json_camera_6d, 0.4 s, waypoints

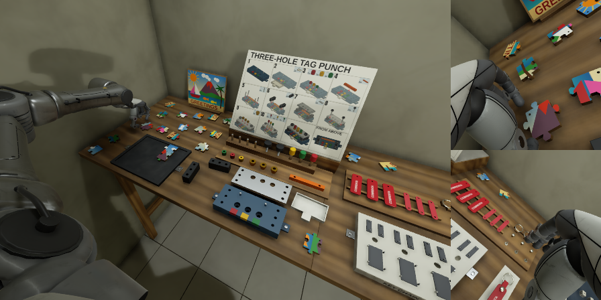R 577 186 293, 0 74 67, 34 -63 70, 104, tips 9 -10 133, 25 112 135, 7 113 135, -11 113 131. L -377 -123 918, 0 75 66, -31 63 -71, 31, tips 14 -18 122, 16 -83 124, 7 -47 80, -11 -44 71. Base. Head 28 42. Camera 1384, 0 -74 -67
{"right": {"position": [0.577, 0.186, 0.293], "rotation": [-0.942, -0.223, 0.252, 0.336, -0.631, 0.699], "gripper": 0.104, "thumb": [0.009, -0.010, 0.133], "index": [0.025, 0.112, 0.135], "middle": [0.007, 0.113, 0.135], "ring": [-0.011, 0.113, 0.131]}, "left": {"position": [-0.377, -0.123, 0.918], "rotation": [0.950, 0.205, -0.238, -0.313, 0.631, -0.710], "gripper": 0.031, "thumb": [0.014, -0.018, 0.122], "index": [0.016, -0.083, 0.124], "middle": [0.007, -0.047, 0.080], "ring": [-0.011, -0.044, 0.071]}, "base": [0.000, 0.000, 0.000], "head": [0.484, 0.729]}

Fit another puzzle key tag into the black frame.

{"right": {"position": [0.576, 0.186, 0.292], "rotation": [-0.942, -0.224, 0.251, 0.336, -0.632, 0.698], "gripper": 0.104, "thumb": [0.009, -0.010, 0.133], "index": [0.025, 0.112, 0.135], "middle": [0.007, 0.113, 0.135], "ring": [-0.011, 0.113, 0.131]}, "left": {"position": [-0.374, -0.113, 0.929], "rotation": [0.950, 0.205, -0.236, -0.313, 0.633, -0.708], "gripper": 0.030, "thumb": [0.014, -0.018, 0.122], "index": [0.016, -0.083, 0.124], "middle": [0.007, -0.047, 0.079], "ring": [-0.011, -0.044, 0.071]}, "base": [0.000, 0.000, 0.000], "head": [0.484, 0.729]}
